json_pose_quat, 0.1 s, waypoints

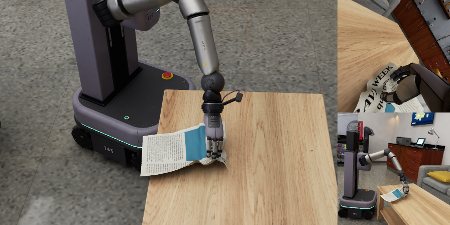R 553 -331 484, -5 -5 -100, 55 -83 1, 40, tips 13 12 105, 17 64 105, 4 65 105, -11 66 102. Camera 1108 -1379 1699, -42 61 -67, 85 53 -5
{"arm": {"position": [0.553, -0.331, 0.484], "rotation": [0.016, 0.957, 0.287, -0.029], "gripper": 0.040, "thumb": [0.013, 0.012, 0.105], "index": [0.017, 0.064, 0.105], "middle": [0.004, 0.065, 0.105], "ring": [-0.011, 0.066, 0.102]}}

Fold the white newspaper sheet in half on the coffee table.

{"arm": {"position": [0.553, -0.331, 0.466], "rotation": [0.015, 0.959, 0.281, -0.028], "gripper": 0.041, "thumb": [0.013, 0.013, 0.105], "index": [0.017, 0.066, 0.105]}}
